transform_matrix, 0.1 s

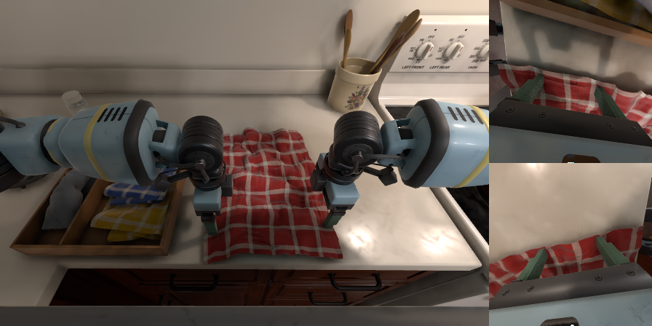R 418 -185 930, 0 -1 -100, -100 0 0, 93. L 404 69 930, 0 0 -100, 100 0 0, 96. Base. Head 0 49. Camera 159 0 1373, 66 0 -75, 0 -100 0
right matrix: 0.002 -1.000 -0.001 0.418 -1.000 -0.002 -0.005 -0.185 0.005 0.001 -1.000 0.930; gripper: 0.093
left matrix: -0.002 1.000 -0.001 0.404 1.000 0.002 0.003 0.069 0.003 -0.001 -1.000 0.930; gripper: 0.096
base: 0.000 0.000 0.000
head: 0.000 0.849

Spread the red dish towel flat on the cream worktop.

right matrix: 0.005 -1.000 0.001 0.420 -1.000 -0.005 -0.005 -0.185 0.005 -0.001 -1.000 0.949; gripper: 0.091
left matrix: -0.002 1.000 0.000 0.406 1.000 0.002 0.004 0.069 0.004 0.000 -1.000 0.949; gripper: 0.090
